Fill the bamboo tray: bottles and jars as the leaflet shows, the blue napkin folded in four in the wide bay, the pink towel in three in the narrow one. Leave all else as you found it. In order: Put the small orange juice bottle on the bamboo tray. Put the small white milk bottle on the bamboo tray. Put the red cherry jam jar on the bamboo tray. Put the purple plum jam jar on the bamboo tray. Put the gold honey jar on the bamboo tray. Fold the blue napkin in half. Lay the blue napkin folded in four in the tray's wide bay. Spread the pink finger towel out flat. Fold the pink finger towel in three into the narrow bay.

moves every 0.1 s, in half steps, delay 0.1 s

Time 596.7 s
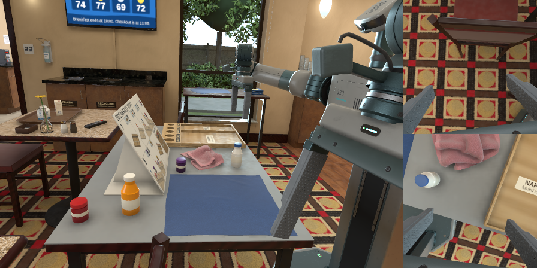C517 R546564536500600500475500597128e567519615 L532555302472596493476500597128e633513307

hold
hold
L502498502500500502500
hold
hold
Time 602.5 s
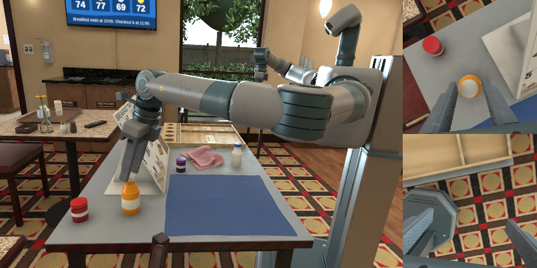C517 R582564614500600500527500596128e640519672 L453581415471595508527500596044e547522368

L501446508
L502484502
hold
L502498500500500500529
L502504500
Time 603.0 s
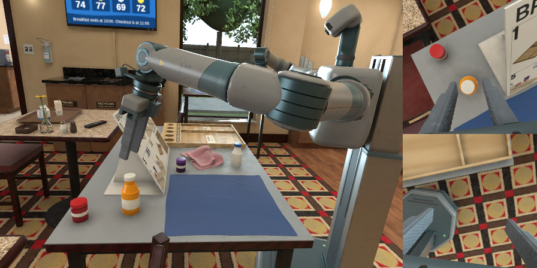C517 R581564614500600500527500596128e640519672 L453568416472596508527500596044e546518370

L502516498
L502540496
L502564494
L503584492
L501596490
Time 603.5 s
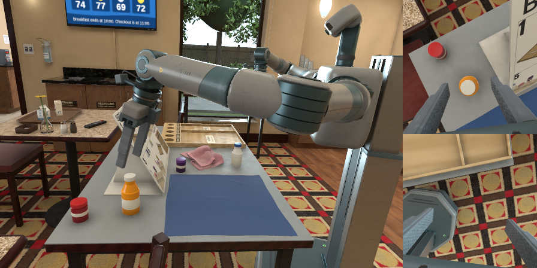C517 R582564614500600500527500596128e640519672 L453574416472596508527500596073e546520369

L501594492
L502584494
L502572496e498518502
L502564498
L502554498
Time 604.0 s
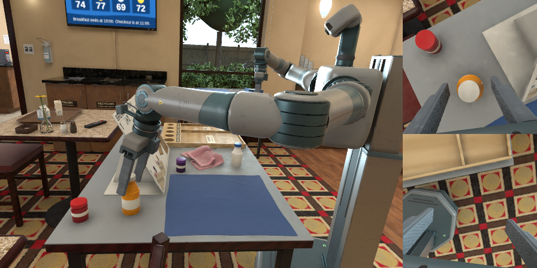C517 R581564614500600500527500596128e640519672 L453594414472596508527500596073e547527368

L502544500
L502528500
L502514500
hold
hold
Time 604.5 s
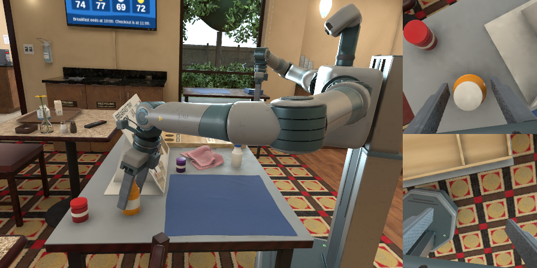C517 R581564614500600500527500596128e640519672 L453603414472596508527500596073e547529368

L502498500500500502471
hold
hold
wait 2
L502490500500500500495
L502476500
